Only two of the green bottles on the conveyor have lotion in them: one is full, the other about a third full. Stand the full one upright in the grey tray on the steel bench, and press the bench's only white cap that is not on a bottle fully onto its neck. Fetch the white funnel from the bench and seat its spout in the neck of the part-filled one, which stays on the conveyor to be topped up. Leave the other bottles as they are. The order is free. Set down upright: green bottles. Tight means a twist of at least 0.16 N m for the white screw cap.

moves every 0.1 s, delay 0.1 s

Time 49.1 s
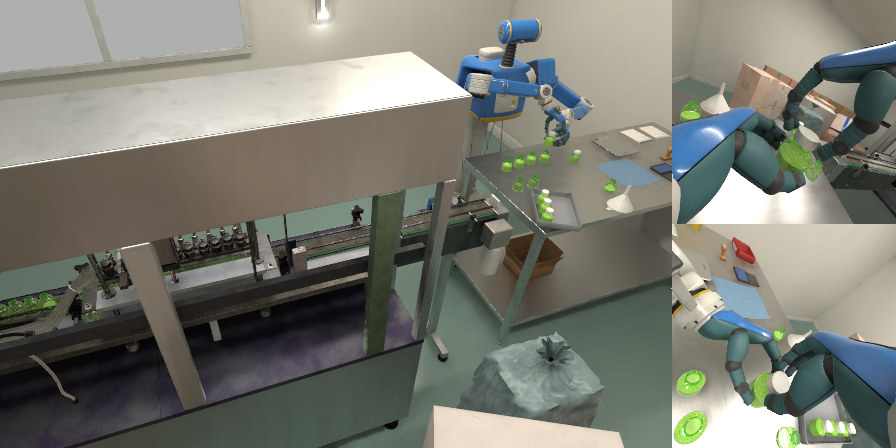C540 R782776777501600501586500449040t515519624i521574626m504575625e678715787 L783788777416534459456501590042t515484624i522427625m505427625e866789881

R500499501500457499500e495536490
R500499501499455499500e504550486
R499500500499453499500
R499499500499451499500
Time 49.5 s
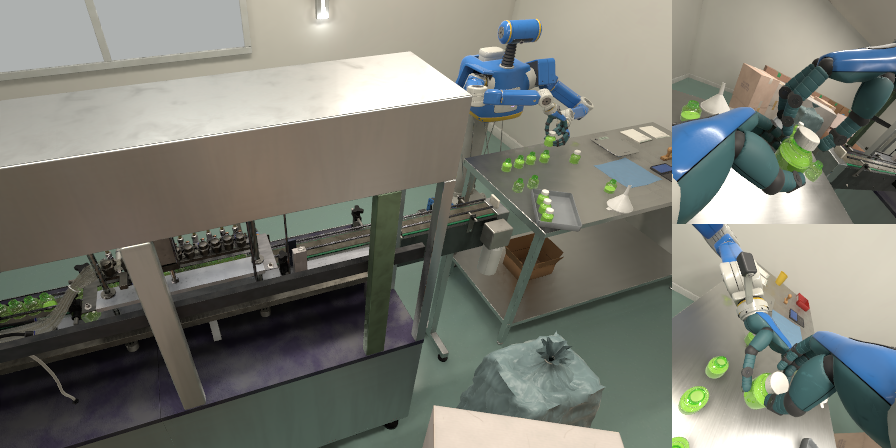C540 R782776777502600501599498510040t515519624i521574626m504575625e675729783 L783788777416534459456501590042t515484624i522427625m505427625e866789881

R499498502499450499500
R500499503499449499500 Lt505468491m499507498
R500499503499452500500
R500499502499462500500
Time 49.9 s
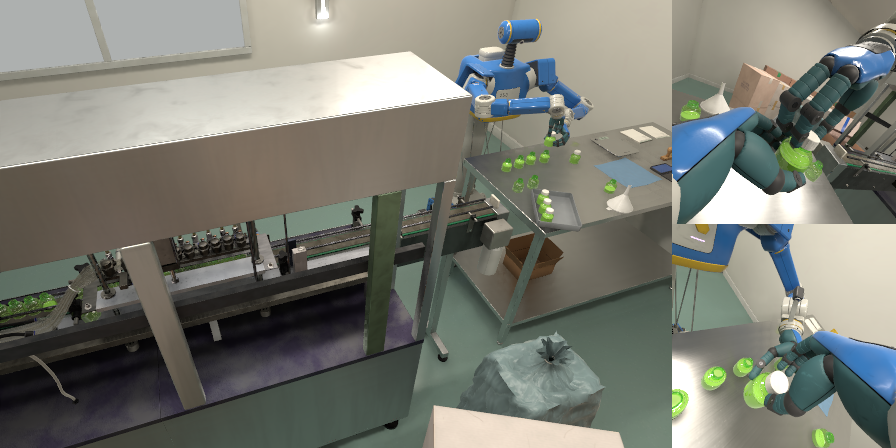C540 R782776777503600502568497573040t515519624i521574626m504575625e687741780 L783788777416534459456501590042t516484624i521427625m504427625e866789881

R500498501499475500500t500505501i500494500m500496501
R499498501499488500500t500505501
R498498502499496500500t500505500i500494500m500495500
Rt500500499i500494500m500494500
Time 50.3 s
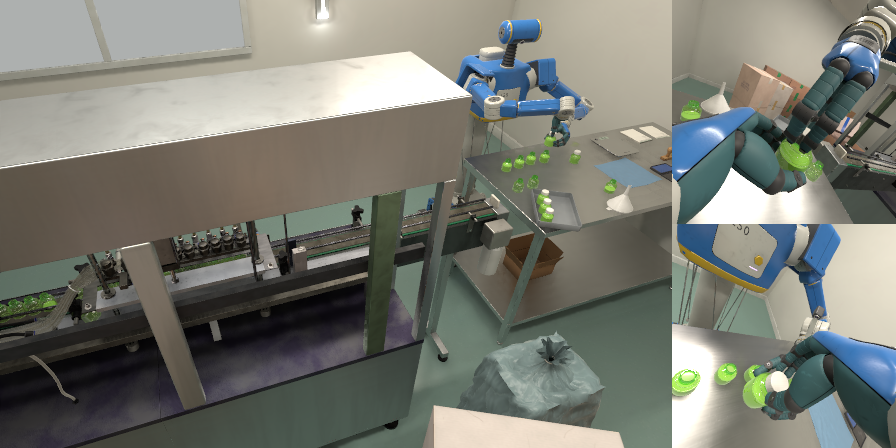C540 R782776777502600502543498590033t515522625i521569626m504571626e699743780 L784788777416534459456501590042t517484624i521427625m504427625e866789881

Ri500494500m500494500
Ri500498500m500495500
Rm500494500 Lt502468492m501507499
Rm500494500
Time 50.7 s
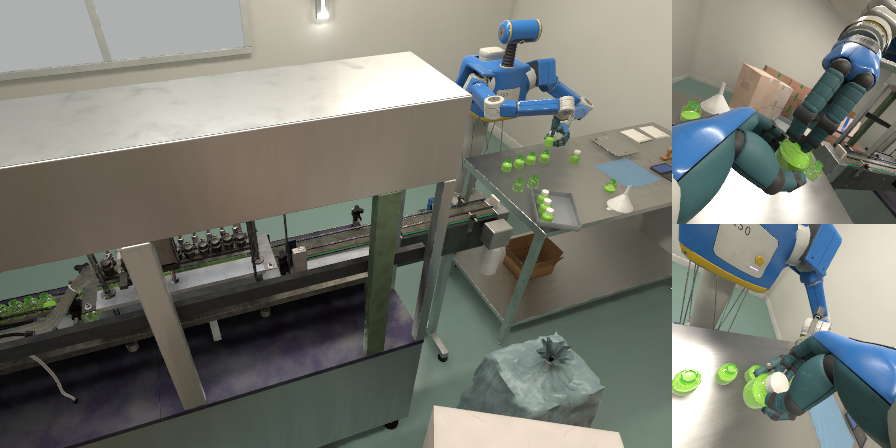C540 R782776777502600502542498591029t515521624i521565626m504564626e699743780 L783788777416534459456501590042t517484624i521427625m504427625e866789881

Rt500504500i500496499m500499499
Rt501513498i499490497m501498498
Rt501518496i499487496m501496497
Rm500495498
